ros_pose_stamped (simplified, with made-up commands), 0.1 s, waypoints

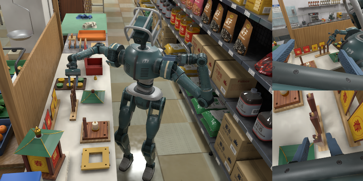R 276 -455 169, 55 36 -76, 55 -84 0, 42. L 236 233 548, 24 -97 -7, -93 -20 -32, 110. Base. Camera 1482 619 1154, -76 -35 -55, -43 90 4
right_pose: {position: {x: 0.2756, y: -0.4547, z: 0.1691}, orientation: {x: -0.898, y: -0.267, z: -0.335, w: 0.101}}
right_gripper: {position: 0.0424}
left_pose: {position: {x: 0.2355, y: 0.2332, z: 0.5477}, orientation: {x: 0.495, y: -0.539, z: 0.598, w: 0.328}}
left_gripper: {position: 0.1100}
base: {forward: 0.0000, left: 0.0000, turn_left: 0.000}

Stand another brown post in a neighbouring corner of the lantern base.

right_pose: {position: {x: 0.2832, y: -0.4474, z: 0.1499}, orientation: {x: -0.898, y: -0.267, z: -0.335, w: 0.101}}
left_pose: {position: {x: 0.2357, y: 0.2333, z: 0.5471}, orientation: {x: 0.495, y: -0.539, z: 0.598, w: 0.328}}
base: {forward: 0.0002, left: -0.0004, turn_left: 0.000}
